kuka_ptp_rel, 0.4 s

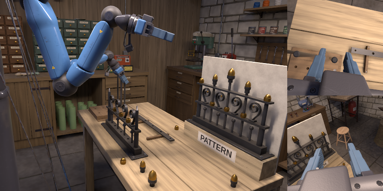R joints 34 9 141 0 -77 0, 491 -496 577, 79 -54 -29, -56 -83 0, 54. L joints 9 16 89 6 -71 -10, 653 290 258, 57 0 -82, 0 -100 0, 40. Torso joints 831. Base. Camera 28 -1182 573, 45 85 -25, 89 -46 3

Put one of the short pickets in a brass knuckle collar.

R: PTP_REL {A1 0.06, A2 -0.02, A3 0.06, A4 0.06, A5 -0.02, A6 -0.02}
L: PTP_REL {A1 0.10, A2 0.01, A3 -0.06, A4 0.06, A5 0.05, A6 -0.11}
L: GRIP(0.0)
